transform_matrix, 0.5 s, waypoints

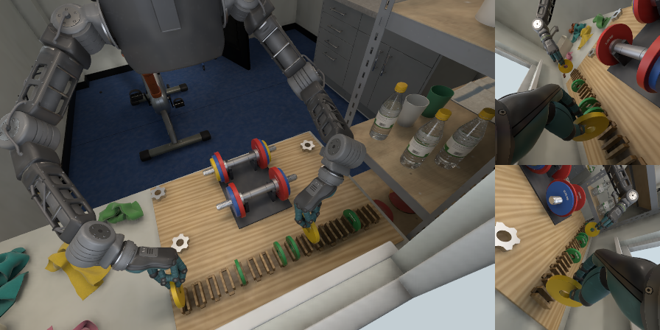R 665 -184 138, 50 4 -87, -8 100 0, 6, tips 16 36 124, 23 57 126, 8 57 126, -10 41 57. L 637 217 151, 34 2 -94, -8 100 -1, 6, tips 15 -37 124, 24 -58 126, 6 -58 125, -10 -41 57. Base. Camera 888 -11 788, -62 16 -77, 32 94 -7
right matrix: -0.864 -0.079 0.496 0.665 -0.068 0.997 0.039 -0.184 -0.498 0.000 -0.867 0.138; gripper: 0.006; thumb: 0.016 0.036 0.124; index: 0.023 0.057 0.126; middle: 0.008 0.057 0.126; ring: -0.010 0.041 0.057
left matrix: -0.937 -0.079 0.340 0.637 -0.078 0.997 0.017 0.217 -0.340 -0.010 -0.940 0.151; gripper: 0.006; thumb: 0.015 -0.037 0.124; index: 0.024 -0.058 0.126; middle: 0.006 -0.058 0.125; ring: -0.010 -0.041 0.057
base: 0.000 0.000 0.000

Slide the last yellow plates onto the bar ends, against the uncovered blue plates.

right matrix: -0.864 -0.080 0.497 0.574 -0.069 0.997 0.042 -0.125 -0.499 0.002 -0.867 0.152; gripper: 0.000; thumb: 0.017 0.058 0.116; index: 0.021 0.046 0.122; middle: 0.006 0.045 0.120; ring: -0.010 0.042 0.056
left matrix: -0.938 -0.079 0.338 0.535 -0.078 0.997 0.016 0.280 -0.338 -0.012 -0.941 0.155; gripper: 0.000; thumb: 0.017 -0.058 0.116; index: 0.022 -0.046 0.122; middle: 0.005 -0.049 0.121; ring: -0.010 -0.042 0.057
